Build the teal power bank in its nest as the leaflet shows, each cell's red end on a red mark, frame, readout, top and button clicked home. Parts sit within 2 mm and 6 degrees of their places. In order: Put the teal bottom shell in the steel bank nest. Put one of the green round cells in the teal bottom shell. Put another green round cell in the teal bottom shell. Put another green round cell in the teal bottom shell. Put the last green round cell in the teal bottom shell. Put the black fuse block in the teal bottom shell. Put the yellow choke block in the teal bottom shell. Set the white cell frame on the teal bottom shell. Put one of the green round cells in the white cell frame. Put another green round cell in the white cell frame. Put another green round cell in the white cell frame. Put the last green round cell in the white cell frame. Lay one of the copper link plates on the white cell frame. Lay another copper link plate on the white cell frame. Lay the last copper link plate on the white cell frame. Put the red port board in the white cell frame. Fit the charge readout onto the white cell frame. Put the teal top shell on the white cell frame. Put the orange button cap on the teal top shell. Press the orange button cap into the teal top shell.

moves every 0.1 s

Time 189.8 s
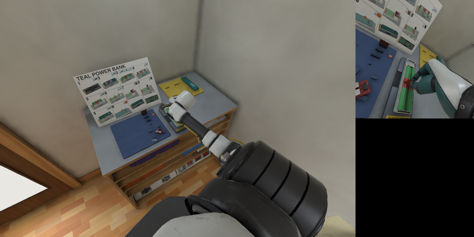C548 R492658400497600509466491594000t515542624i517551625m507545562r490543556l478542551e548621307 E454548

hold
R500501499501500500500
R500505499502501500500
R500507498503501500500
R500506498503500500500
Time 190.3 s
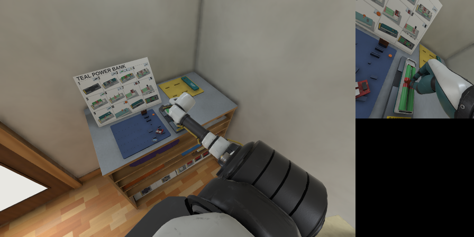C548 R492660400497599511467489594000t515542624i517551625m507545562r490543556l478542551e548622306 E454548

R500503499
R500501500501500500500
hold
hold
hold
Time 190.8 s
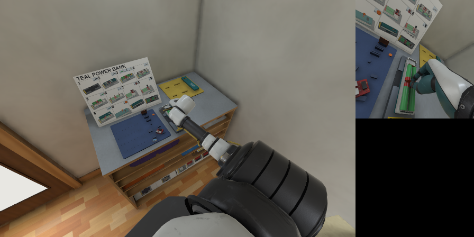C548 R492661400497599513466487593000t515542624i517551625m507545562r490543556l478542551e548622305 E454548

Rt503514495i502487495
Rt500499500i500499500
Rt500498500i500502500
Rt500496500i499504500
Rt501493500i499508499m500500502r500499502l500499501
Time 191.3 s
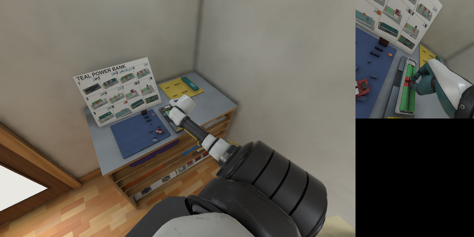C548 R492661400497599513466487593000t514539624i516555626m507545562r490543556l478542551e548622305 E454548

Rt501491500i499509499m500499507r500496503l501498505
Rt501490501i499506500m500499505r500499505l500499504
Rt502492501m500499507r500499503l501498504
R496493499t502493501m499500505r500501505l500499504
R491483500500500499500m499500505l501499504
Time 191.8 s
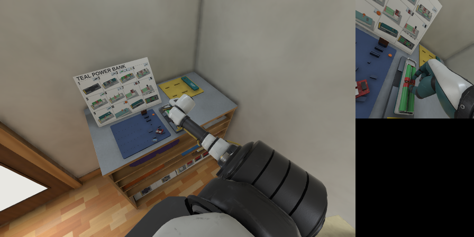C548 R491660400497599513466487593009t515529624i515562625m506544571r490541562l478539557e547622305 E454548

R478479503501499498500
R462484508502498496500t500502500m500500502r500500502
R448493511503498495500t499505500l500500501
R442497512503497494500
R441498512503497494500r500499501
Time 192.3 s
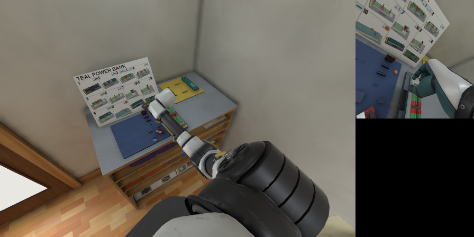C548 R471655405504599516462487592006t515532624i515562625m506544574r490541565l479539559e524624308 E454548

R442498512503497494500
R445499511504497495500
R448501510504497495500
R459506507503498497500
R474513504502499498500
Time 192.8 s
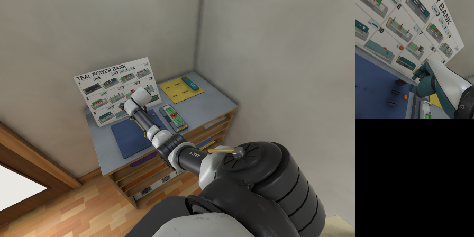C548 R447657411511597521457486589006t515532624i515562625m506544574r490540566l479539560e496615311 E454548

R489515501
hold
R500501499
hold
hold
